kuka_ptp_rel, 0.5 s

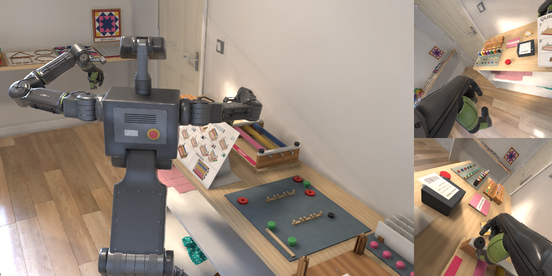R joints 72 52 -75 56 99 -52 -32, 622 -392 932, 0 0 -100, 88 48 0, 19, tips 10 22 125, 19 68 126, 6 44 72, -10 41 64, -21 40 58. L joints 83 73 -49 126 87 -89 37, 400 268 1168, 0 -1 -100, -96 27 0, 16, tips 17 -26 107, 17 -69 108, 6 -44 74, -10 -40 66, -22 -39 60. Torso joints 460. Base. Camera -1486 -201 1857, 90 -3 -44, -1 -100 6

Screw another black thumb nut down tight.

R: GRIP(0.0)
R: SET_thumb({thumb_x -2.0, thumb_y 12.8, thumb_z -0.8})
R: SET_index({index_x 3.9, index_y -12.9, index_z -1.9})
